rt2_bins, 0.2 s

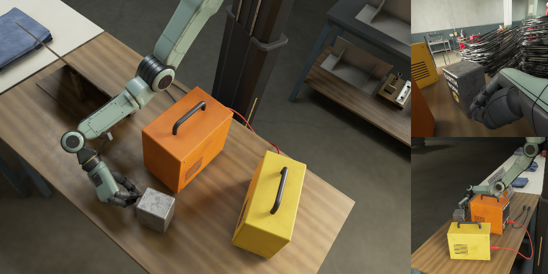R 529 305 59, -63 33 -71, 37 92 10, 0, tips 19 51 148, 31 61 150, 8 61 150, -14 49 74. Base. Camera 671 757 1118, -37 -42 -83, -85 51 12

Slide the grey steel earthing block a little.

0 128 128 128 128 128 128 255 128 128 128 128 128 128 128 128 128 128 129 127 128 128 128
